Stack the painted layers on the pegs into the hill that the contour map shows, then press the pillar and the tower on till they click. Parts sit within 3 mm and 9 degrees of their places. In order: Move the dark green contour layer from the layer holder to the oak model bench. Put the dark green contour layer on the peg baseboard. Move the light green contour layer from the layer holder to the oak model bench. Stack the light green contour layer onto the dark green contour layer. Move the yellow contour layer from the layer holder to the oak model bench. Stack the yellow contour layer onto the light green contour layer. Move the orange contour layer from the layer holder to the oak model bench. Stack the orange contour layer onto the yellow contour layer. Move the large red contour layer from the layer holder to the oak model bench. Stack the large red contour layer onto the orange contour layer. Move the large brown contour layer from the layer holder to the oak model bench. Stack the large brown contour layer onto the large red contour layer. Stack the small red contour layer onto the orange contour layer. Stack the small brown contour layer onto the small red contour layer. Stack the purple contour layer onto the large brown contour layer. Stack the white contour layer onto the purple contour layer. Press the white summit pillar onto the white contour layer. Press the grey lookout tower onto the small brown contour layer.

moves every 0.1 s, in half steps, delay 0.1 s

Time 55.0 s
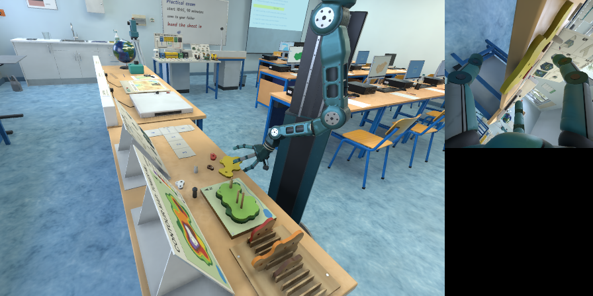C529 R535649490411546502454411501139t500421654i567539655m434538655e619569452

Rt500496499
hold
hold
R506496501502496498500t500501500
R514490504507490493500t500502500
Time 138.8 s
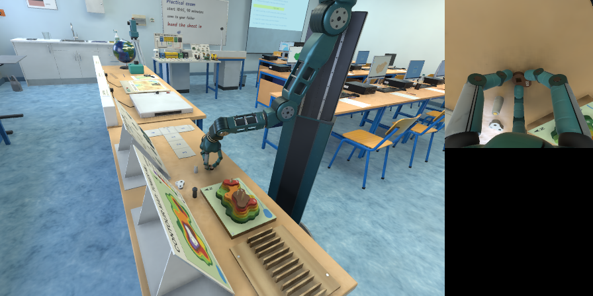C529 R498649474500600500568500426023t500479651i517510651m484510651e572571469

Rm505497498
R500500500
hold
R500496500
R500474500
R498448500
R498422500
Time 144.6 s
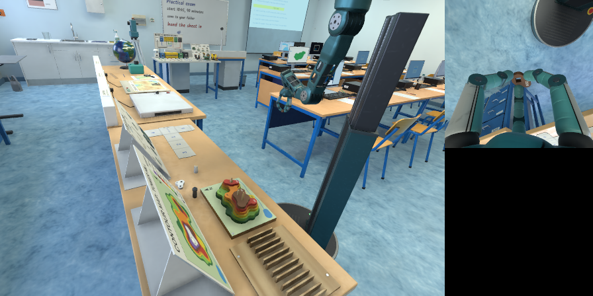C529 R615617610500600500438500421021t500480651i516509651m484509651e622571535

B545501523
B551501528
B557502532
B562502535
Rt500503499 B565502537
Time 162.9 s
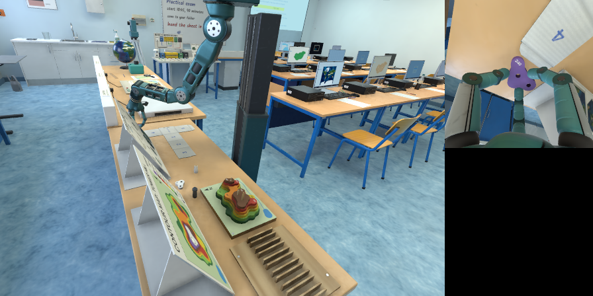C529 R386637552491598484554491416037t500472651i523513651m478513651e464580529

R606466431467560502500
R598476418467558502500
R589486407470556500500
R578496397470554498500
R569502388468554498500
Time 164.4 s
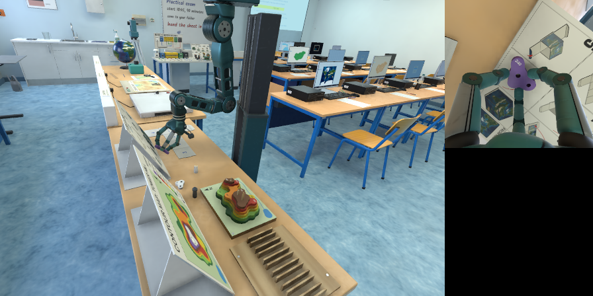C529 R443631477450578462436438456037t500472651i523513651m478513651e513587529

R572488413485536480500i493497498m506498498
R576486413489538476500t500503499i494497497m506498497
R582482412492538473500i493497497m506498497
R588480411492540471500i493497497m506498498
R593478409494540469500i494498497m506499498
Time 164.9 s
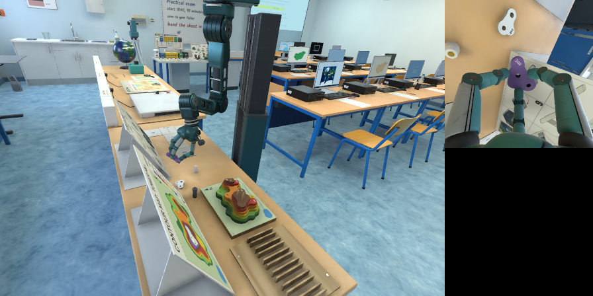C529 R463627455453583471415448489037t500472651i523513651m478513651e503588527

R594476412496540469500i494498498m506499499
R596476412500542470500i494498498m506499498
R600478414502542468500i494498498m506499498
R602478415502540468500i493498498m506499498
R602482417502540470500i493498498m506499498
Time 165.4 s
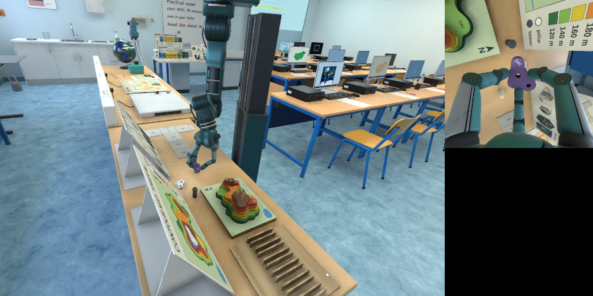C529 R489622433468594486407472525037t500472651i523513651m478513651e498588506

R602486417502540470500i493498498m506499498
R599490420502538472500i493498498m506499498
R594496428503534476500i493498498m506499498
R585502437503528480500i493498497m506499498
R572504445500524482500i493498497m506499498
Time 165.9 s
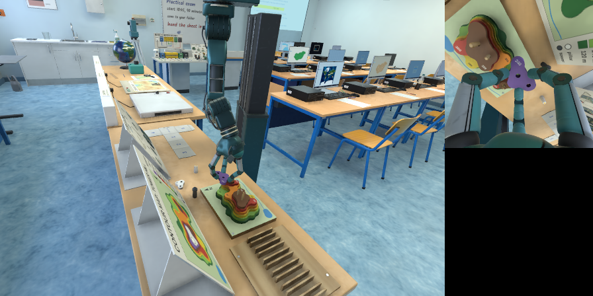C529 R515619412488599497417492556037t500472651i523513651m478513651e502582486

R560504456500520484500i493498497m506499498
R547504466500516488500i493498498m506499498
R533502476499512492500i493498498m506499498
R516500486i493498498m506499498
Ri493498498m506499498
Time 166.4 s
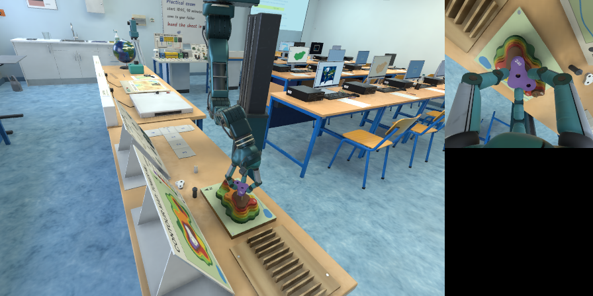C529 R530620402500600500428500569037t500472651i523513651m478513651e506578477

Ri493498498m506499498
Ri493498498m506499498
Ri493498498m506499498
R502502500i493498498m506499498
R502506498i493498498m506499498
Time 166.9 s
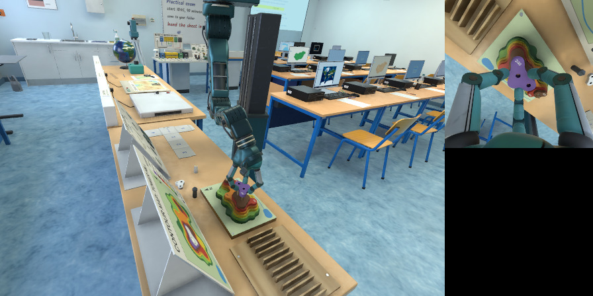C529 R531620401500600499428501569037t500472651i523513651m478513651e506577477

R502516500i493498497m506499498
R500524500i493498497m506499498
R500532500i493498497m506499498
R500532500i493498498m506499498
R500530502i493498498m506499498
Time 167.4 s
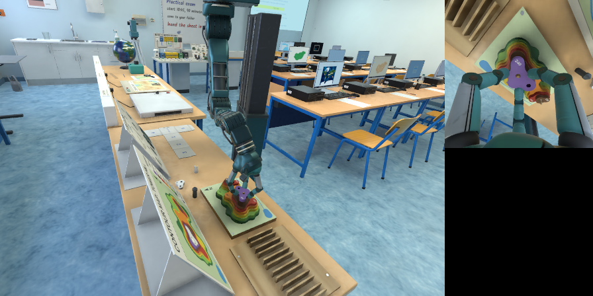C529 R531626401500600500428501569037t500472651i523513651m478513651e506578478

R500522502500500500500i493498498m506499498
R500510500i493498498m506499498
Rt500503500i493498498m506499498
Ri493498498m506499498
Ri493498498m506499498
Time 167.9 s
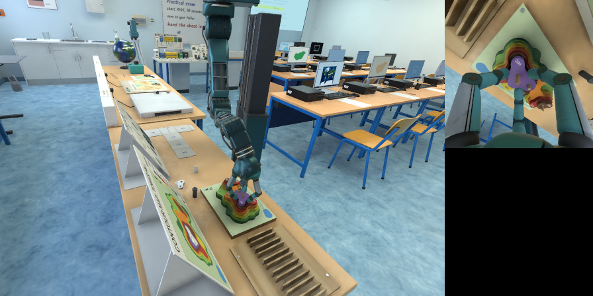C529 R531630401500600500428500569037t500472652i523513651m478513651e506578478

Rt500502499i496499499m504500499
Rt500500499i499500500m501500500
Rt500499500i501500500m499500500
Rt500498500i501501500m499501500
Rt500498500i502501500m498501500
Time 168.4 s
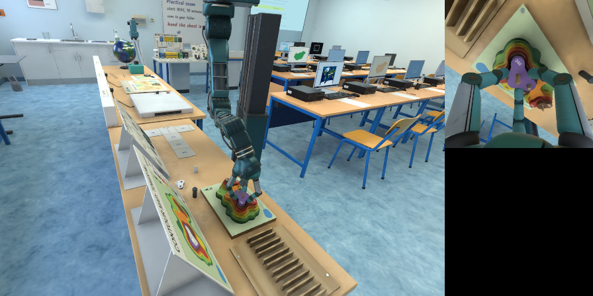C529 R531630401500600500428501569039t500471652i524514651m477513651e506578478

Rt500497500i502501500m498501500
Rt500497500i503502500m497502500
Rt500497500i503502500m496502500
Ri503502501m496502501
Ri503502501m496502501
hold
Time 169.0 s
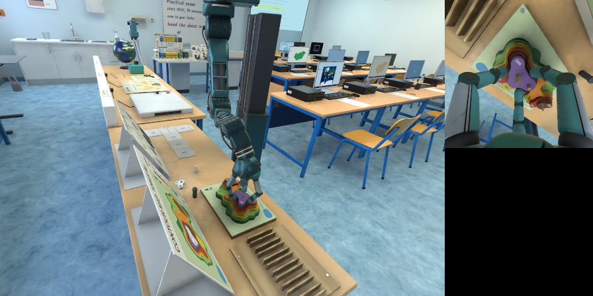C529 R531630401500600500428501569049t500466652i528516652m472516652e506578478

Rt500499500
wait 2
R500498500m498501501
R500486500e500486500
R500468500e500468500
R500456500m500500499e500456500
R500452502m500500499e500456500
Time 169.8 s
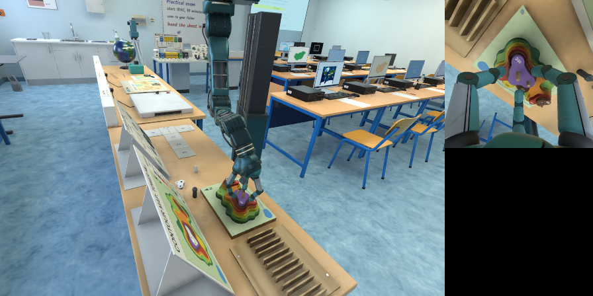C529 R531626401500600500428501569053t500465652i530517652m469518653e506575478

R500454502e500458500
R500464500e500458500
R500478500e500470500
hold
hold
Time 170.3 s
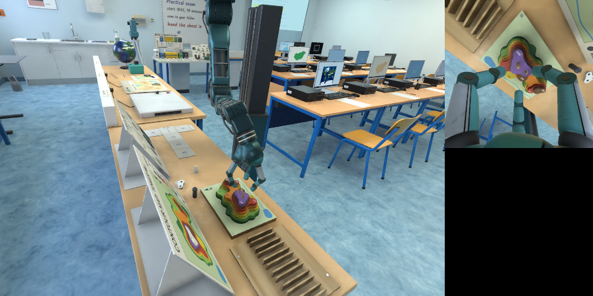C529 R531616401500600499428501569053t500465652i530517652m469518652e506564478

R500500500
hold
hold
R487502506502496500500t500504500i496498500m503498500
R467506518502492500500
R444512529502486500500
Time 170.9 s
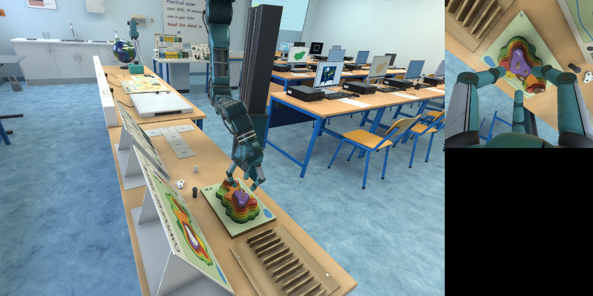C529 R530616402500600500427500568052t500466652i529517652m470517652e506564478

R426518541504480501500t500500501
R411524549506476501500t500504499i494497498m505497499
R404528554506472501500t500501500i500500501m501499500
R400532557504472501500t500502499i497498499m502499499
R402536558502472500500t500499501i503501501m499500501
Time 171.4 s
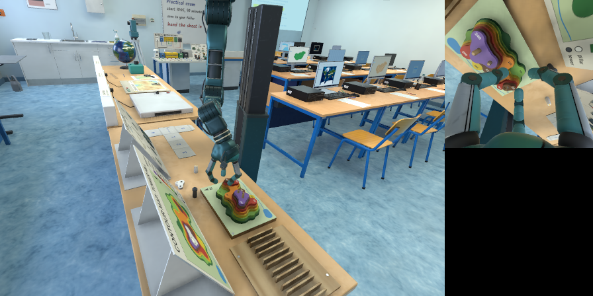C529 R510621413499600503415498553040t500471652i524514652m475515652e498568486

R403538560502472500500
R405540560502472500500
R412540557500474500500
R421540552498476500500
R431538545498478500500
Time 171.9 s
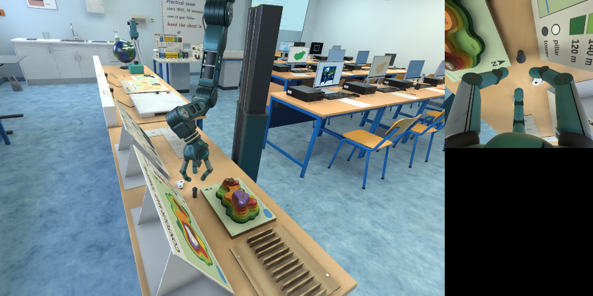C529 R484632428500600503405499530044t500470653i526515652m474515652e490570494

R444536539498480500500
R455532532498482502500
R464526526498484502500
R478516515498490500500
R489508507
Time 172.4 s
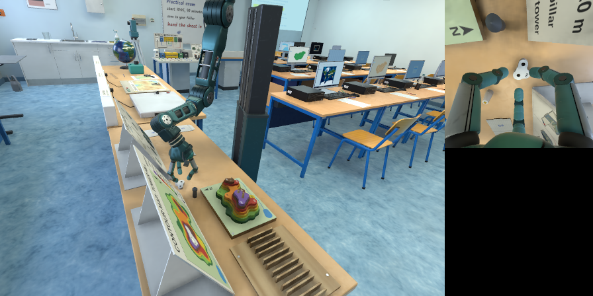C529 R470641438500600500401500512044t500470653i526515652m474515652e485570496

R498502502
hold
hold
R500510500
R500528500t500501500i499500500
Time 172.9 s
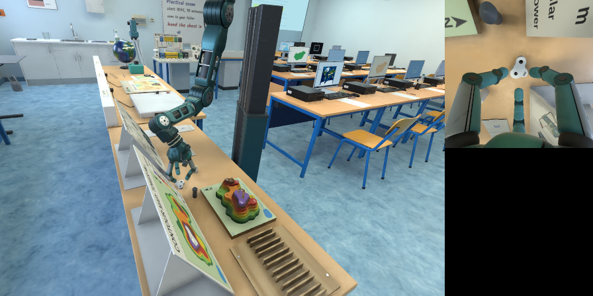C529 R469642439500600500401500511044t500470653i526515652m474515652e485570496

R500536500m501499500
R500534500t500505498i495497498m505497498
R500524498t500503500i498499500m502499500
Rt500502500i498499500m502499500
Rt500503499i496497499m505497499
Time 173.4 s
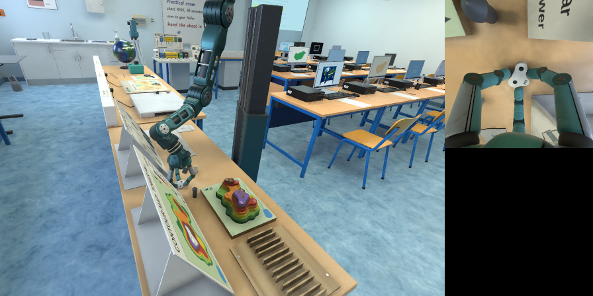C529 R468649439500600500401500511036t500474652i523513651m477513652e483569494

Rt500506498i493496497m508496497
Ri493496497
hold
Rt500504499i496498499m504498499
hold
hold
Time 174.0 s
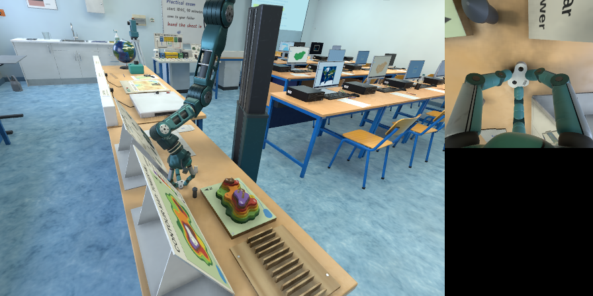C529 R469650439500600500401500511028t500477651i519511650m481511650e483569494

R498498500500498502500
R500480498495488505500
R507462493491474509500
R512458485484458514500
R517460480480444517500
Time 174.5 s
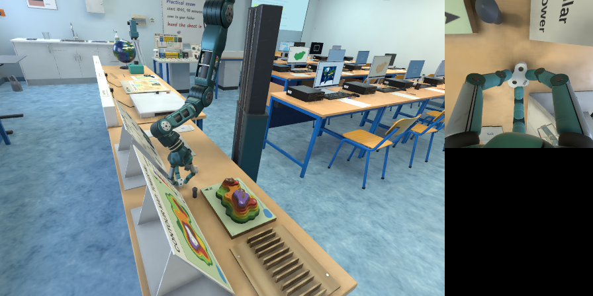C529 R469645438497600496400497501028t500477651i519511651m481511651e485570496

R519462476477436521500
R522464473477432523500
R526466469477432523500
R530470470477430523500
R535472466479430523500
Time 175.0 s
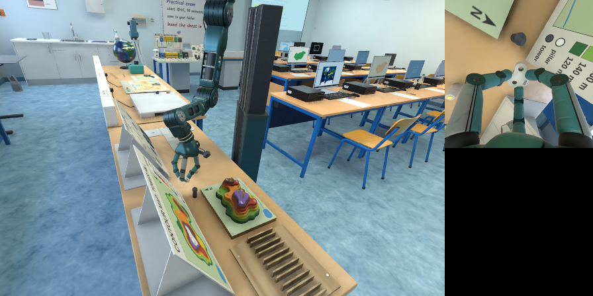C529 R474635431488595470418473449028t500477651i519511651m481511651e491572500

R539476465483430522500
R541478463487428522500
R543480463489428521500
R547480462491428521500
R549480462493426521500
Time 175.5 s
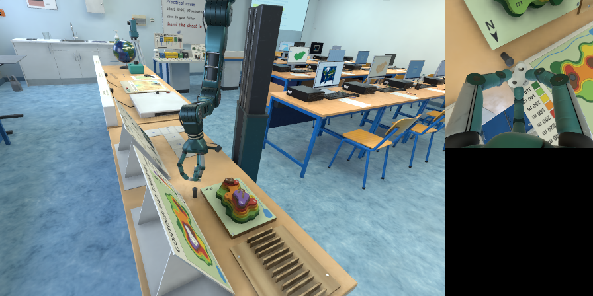C529 R485628421497586450473451417028t500477651i519511651m481511651e495572500

R551480464497426522500
R553480467501428520500
R555478467503426521500
R555478467505426521500
R557476467509428523500
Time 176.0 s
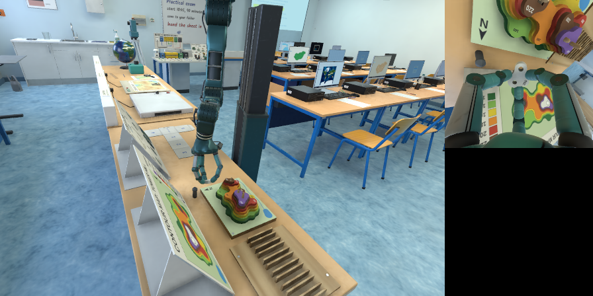C529 R499623411515587452540451423028t500477651i519511651m481511651e499570491

R558476471511428524500
R560476476513428524500
R557480477515430526500
R557484479515432526500
R557490483517432526500
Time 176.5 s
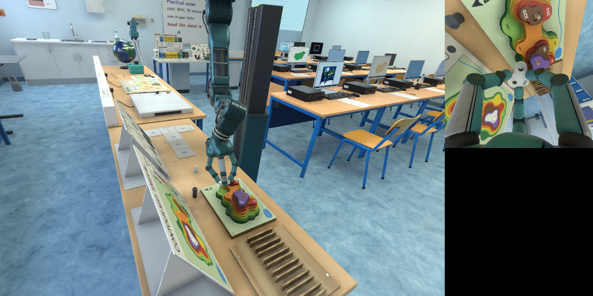C529 R515617405520595475589472464028t500477651i519511651m481511651e507564477

R550500486515436524500
R544508490513442522500
R535512493510450519500
R529514496508458515500
R523514497507468511500
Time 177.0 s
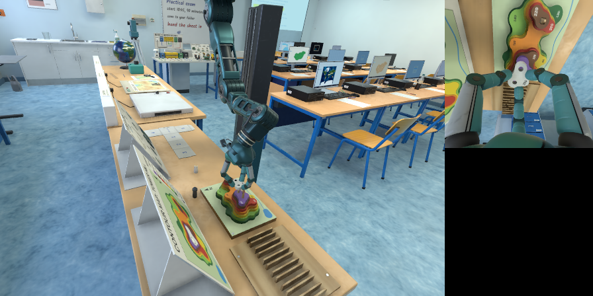C529 R528618402506600496598495517028t500477651i519511651m481511651e518556469

R517510496505476509500
R508506499501486506500
hold
hold
R500498500500500498500
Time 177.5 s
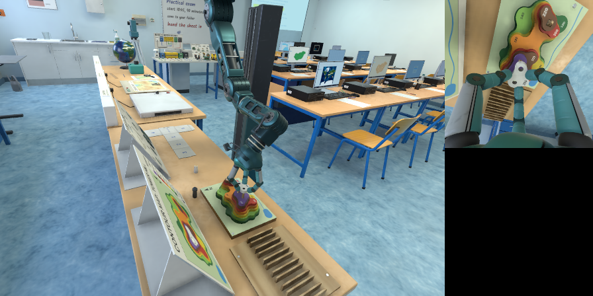C529 R531620401499600500593501536028t500477651i519511651m481511651e522554467

hold
hold
R500502498
R503502496
R502504498
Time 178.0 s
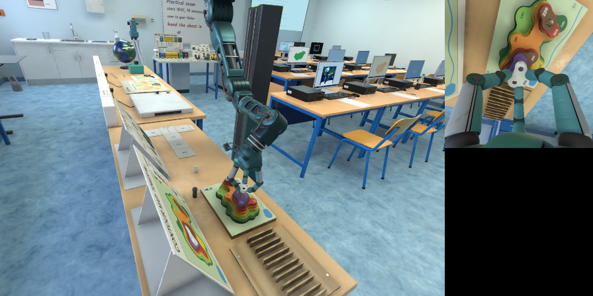C529 R531620401500600500593500536028t500477651i519511651m481511651e521554467

R500508500
R500514502
R500516500
R500520500
R500522500
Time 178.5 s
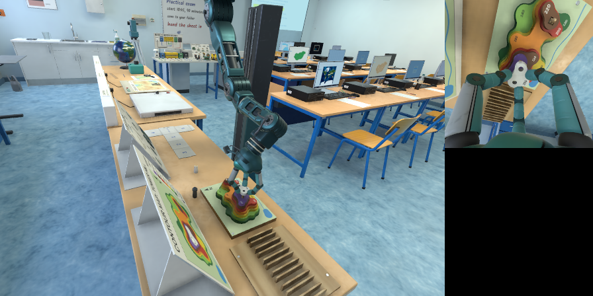C529 R531623401500600500593500536028t500477651i519511651m481511651e522553466

R500520500
R500514500
hold
R500502500
hold
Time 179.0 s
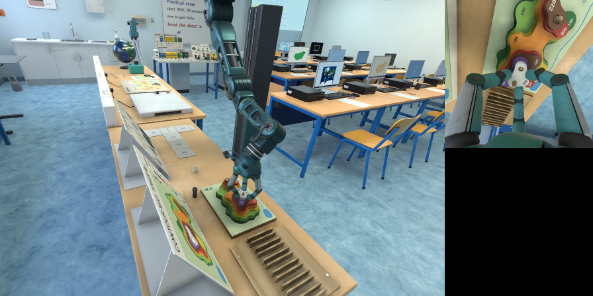C529 R531627401500600500593500536028t500477651i519511651m481511651e522552465

hold
Rt500503499i497498499m503498499
Rt500501500i499499500m501499500
Rt500499500i501500500m499500500
Rt500499500i501501500m499501500
Rt500498500i502501500m498501500
Rt500498500i502501500m498501500
hold
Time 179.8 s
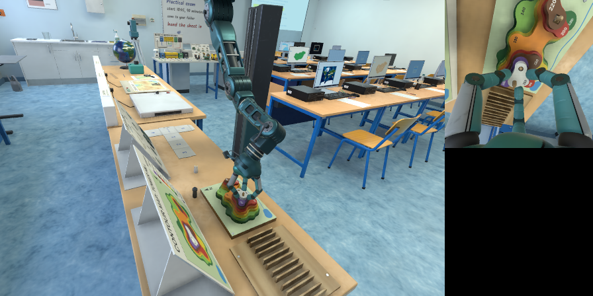C529 R531627401500600500593500536032t500475651i521512651m479512651e522551465

Rt500498500i503502500m497502500
Rt500497501i503502501m497502501
Ri503502501m497502501
Rt500498501
Ri502501501
Rt500499500
R500496502
R499480506m499501500
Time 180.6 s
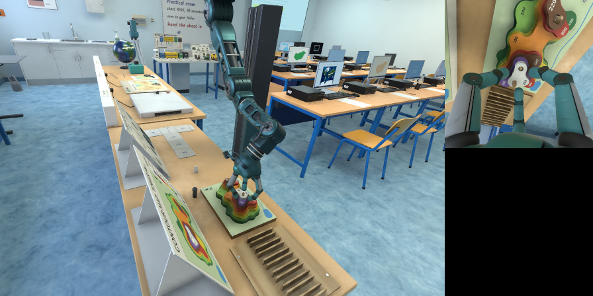C529 R531627401500600500593500536042t500471652i525515652m475514652e522551465

R498464518500502500500
R484460546498508500500
R466470576498512500500t500503500i497498500m502499500
R441490595500514500500t500505500i495497500m503498500
R422508601502516500500
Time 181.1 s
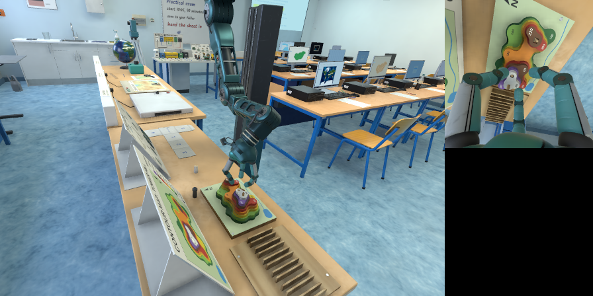C529 R527619412500600499595500530040t500472652i524514653m475514652e518561476

R412520601502516500500t500503500m503498500
R412526599504516501500t500503499i496498498m503498499
R412528599504518501500t500501500i499500500m501500500
R414530598502518502500t500501500i498499500m501499500
R421530594502518502500t500504499i495497498m505497498
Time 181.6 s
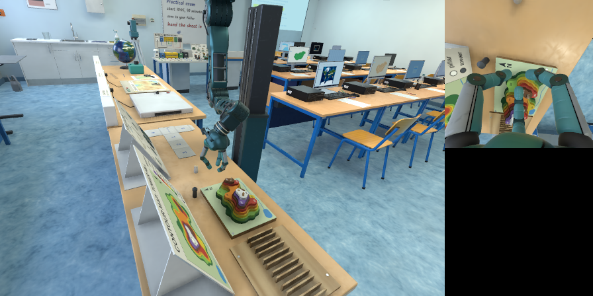C529 R503625439501600500599499515031t500477652i520511652m479512652e504573502

R428530587502518502500t500501500i499500500m500500501
R438530574500516500500t500499501i502501501m500500501
R447528562500514500500t500497501
R459526549500512502500
R471520537500508502500
